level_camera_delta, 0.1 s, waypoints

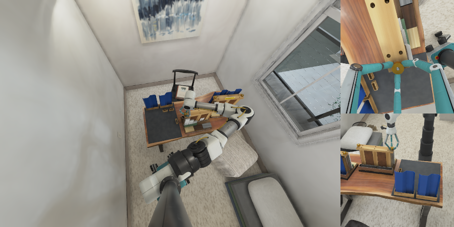R 146 1005 502, 0 100 0, -54 0 -84, 23, tips 0 -17 198, 17 8 199, -15 9 198. Base. Camera 2014, 0 89 45, 100 0 0

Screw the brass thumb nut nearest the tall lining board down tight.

R499500500500628500484t500510497i481494494m514492495 B500500500
